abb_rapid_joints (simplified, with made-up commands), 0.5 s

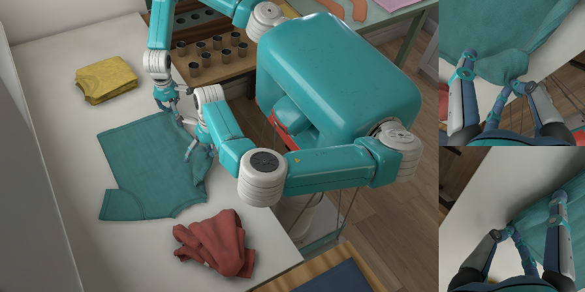R joints 95 82 -109 123 96 -64 54, 356 -340 809, -11 0 -99, 99 0 -11, 0, tips 0 -3 124, 83 0 119, 0 6 124, -76 0 121. L joints 101 13 -81 94 -85 81 11, 337 -80 865, 0 0 -100, 1 -100 0, 1, tips 0 6 124, 75 0 122, 0 -9 124, -84 0 118. Torso joints 356. Base. Camera 644 559 1799, -29 -54 -79, -89 46 1
T_ROB_R: MoveAbsJ [94.5,81.9,-108.8,123.1,95.9,-63.8,54.3], v10, fine, tool0;
T_ROB_R: g_MoveTo 0.0;
T_ROB_R: Set_thumb [0.0,-3.4,124.3];
T_ROB_R: Set_index [82.7,0.0,119.0];
T_ROB_R: Set_middle [0.0,6.2,123.7];
T_ROB_R: Set_ring [-76.1,0.0,121.2];
T_ROB_L: MoveAbsJ [101.5,12.8,-81.1,93.8,-84.8,80.6,11.1], v10, fine, tool0;
T_ROB_L: g_MoveTo 1.2;
T_ROB_L: Set_thumb [0.0,5.7,123.7];
T_ROB_L: Set_index [75.4,0.0,121.9];
T_ROB_L: Set_middle [0.0,-8.9,123.7];
T_ROB_L: Set_ring [-83.8,0.0,118.4];
Set_torso [355.7];
Set_base [0.0,0.0,0.0];

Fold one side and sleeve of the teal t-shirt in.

T_ROB_R: MoveAbsJ [95.1,80.8,-108.1,120.7,99.7,-66.1,51.8], v20, fine, tool0;
T_ROB_R: Set_thumb [0.0,23.2,103.3];
T_ROB_R: Set_index [84.2,0.0,118.3];
T_ROB_R: Set_middle [0.0,-28.6,93.0];
T_ROB_R: Set_ring [-75.8,0.0,121.0];
T_ROB_L: g_MoveTo 0.0;
T_ROB_L: Set_thumb [0.0,-20.3,104.8];
T_ROB_L: Set_index [75.1,0.0,122.1];
T_ROB_L: Set_middle [0.0,25.3,94.8];
T_ROB_L: Set_ring [-84.6,0.0,118.1];
